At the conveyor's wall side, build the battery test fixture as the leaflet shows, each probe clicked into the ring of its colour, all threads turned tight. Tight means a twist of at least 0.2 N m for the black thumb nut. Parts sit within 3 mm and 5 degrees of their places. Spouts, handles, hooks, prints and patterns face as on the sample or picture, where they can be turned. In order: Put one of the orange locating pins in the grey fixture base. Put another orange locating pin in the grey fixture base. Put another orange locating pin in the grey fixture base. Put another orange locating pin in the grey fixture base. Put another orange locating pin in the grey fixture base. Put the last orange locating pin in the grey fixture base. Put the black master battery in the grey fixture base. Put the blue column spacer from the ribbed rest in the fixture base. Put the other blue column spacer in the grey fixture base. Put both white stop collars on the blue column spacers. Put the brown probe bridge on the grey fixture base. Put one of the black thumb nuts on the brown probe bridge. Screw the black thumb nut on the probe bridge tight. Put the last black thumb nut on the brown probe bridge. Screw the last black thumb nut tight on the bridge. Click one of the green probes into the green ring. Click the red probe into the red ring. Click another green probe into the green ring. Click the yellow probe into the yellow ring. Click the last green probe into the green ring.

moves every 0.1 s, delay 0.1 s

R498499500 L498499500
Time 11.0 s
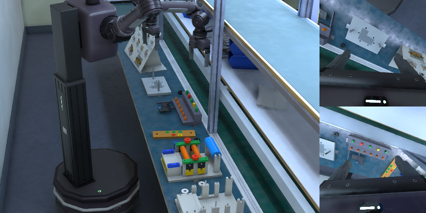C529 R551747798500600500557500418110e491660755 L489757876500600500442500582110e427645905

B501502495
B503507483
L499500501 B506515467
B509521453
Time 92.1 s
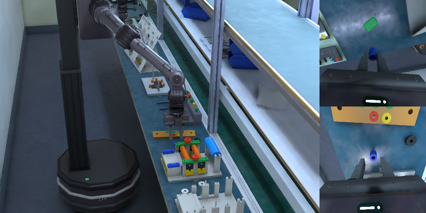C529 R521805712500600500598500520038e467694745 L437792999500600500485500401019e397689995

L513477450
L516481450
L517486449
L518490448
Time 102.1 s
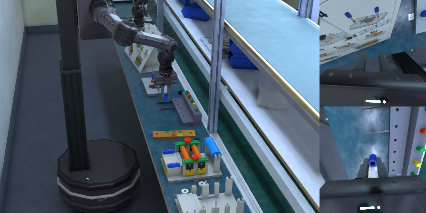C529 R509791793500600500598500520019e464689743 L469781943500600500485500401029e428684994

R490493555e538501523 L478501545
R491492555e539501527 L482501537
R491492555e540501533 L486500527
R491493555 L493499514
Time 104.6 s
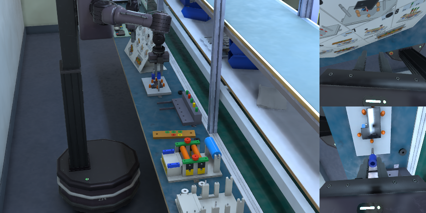C529 R500789851500600500598500520019e503691784 L460781963500600500485500401029e398689996

R499508499
R499509499
R499507499
R499503499
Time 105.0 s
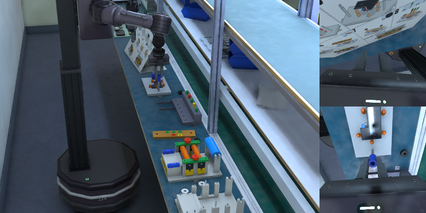C529 R500793851500600500598500520019e503693785 L460781963500600500485500401029e398689996

hold
hold
R499510499
R499520499
R499526499
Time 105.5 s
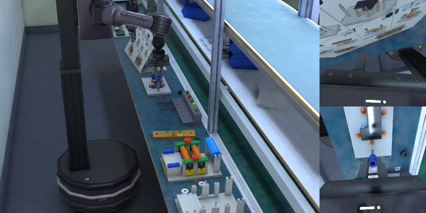C529 R500795851500600500598500520019e503694785 L460781963500600500485500401029e398689996

R500527499
R499523499
R499516499
R499508499
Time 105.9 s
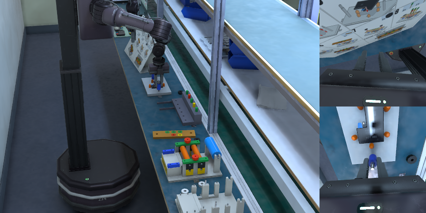C529 R500807852500600500598500520019e503701787 L460781963500600500485500401029e398689996

hold
hold
R500500499500500500511
hold
hold
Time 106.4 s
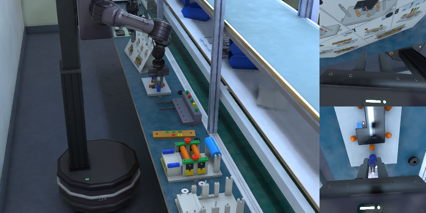C529 R500809852500600500598500520019e502702788 L460781963500600500485500401029e398689996

hold
hold
hold
hold
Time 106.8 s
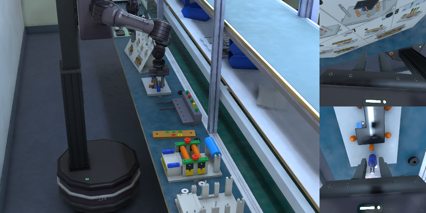C529 R500809852500600500598500520030e502702788 L460781963500600500485500401029e398689996

hold
R499487499e501491499
R499475499500499500515e502483497
R500468502500494500500
R500467505500487500500
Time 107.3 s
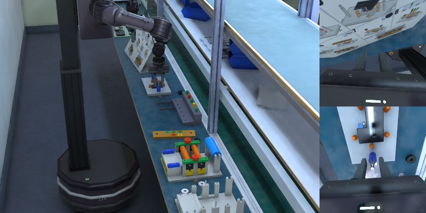C529 R501803851500600500598500520030e503698787 L460781963500600500485500401029e398689996

R501474507500477500500
R501486508500469500500
R501492507500467500500
R501493507500466500500
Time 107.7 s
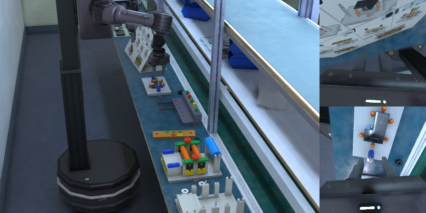C529 R501793855500600500586500551045e504692788 L460781963500600500485500401029e398689996

R501493507500465500500e504487511
R501493507500466500500
R501493508500466500500
R501494508501466500500
